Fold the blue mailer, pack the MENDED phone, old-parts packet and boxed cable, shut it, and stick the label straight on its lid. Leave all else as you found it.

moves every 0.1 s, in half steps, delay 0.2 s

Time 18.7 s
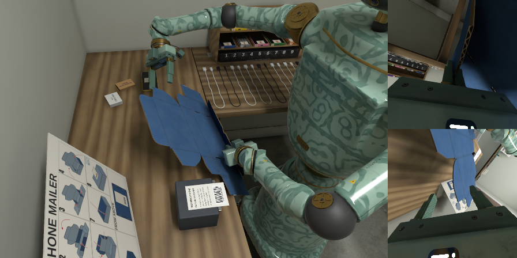C545 R478642440505551414572439467080e542612518 L541691416479561577406511466003e574623314

hold
hold
R496502486493490496500
R494504471483480493500
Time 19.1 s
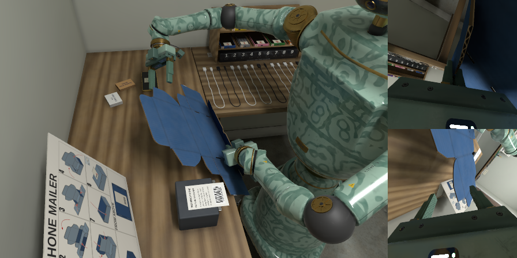C545 R478642440505551414572439467080e541613518 L541691416479560577406511466003e573624313

R500506449475468488500e450554422
R512508433470458485500e449586382
R526516425474462485500e463586381
R533522427481474489500e486564413
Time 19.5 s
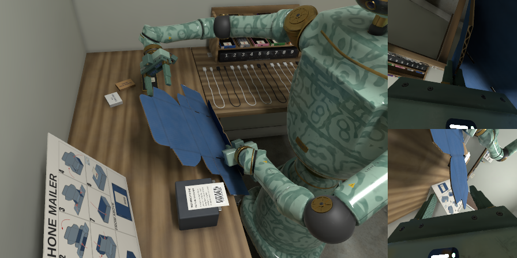C545 R478642433524538411571431490080e535619509 L541691416479560577406510466003e573624313

R532514442490486494500e500542449
R521510459497496498460e505528475
R509506480500500500460
R504502493500500500460 L498502499
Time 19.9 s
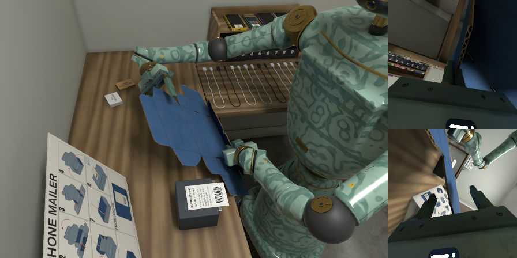C545 R484645419541525412567426510080e531633490 L541691416479560577406510466003e573624313

R500500500500500500460
R500500500500500500464
hold
hold
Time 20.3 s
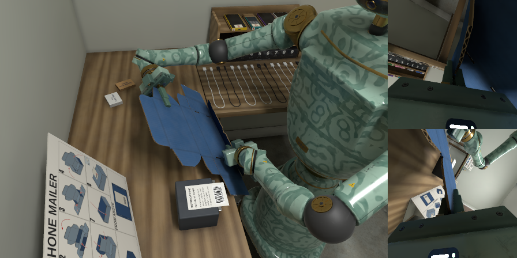C545 R485646417541525412567426510003e531635489 L541691416479560577406511466003e573624313

hold
R500498500500500504500 L498500499
R512488503490494522500 L503494499500500496500
R525478505480488542500 L509486501500498488500
R524484510475486546500 L511480502500498484500
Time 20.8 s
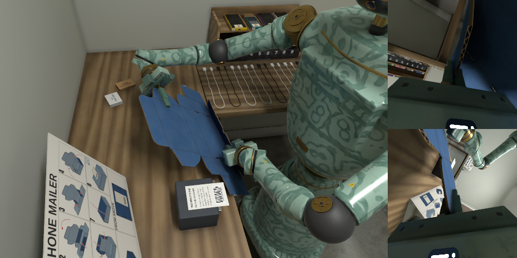C545 R485646417541525412567426511003e531635489 L541691416479560577406511466003e573624313

R518496513474486540500 L510476503497496482500
R510512518473488535500 L510474503490496489500
R510524522473490530500 L508474502483496502500
R514532527474494529500 L508474502478498515500
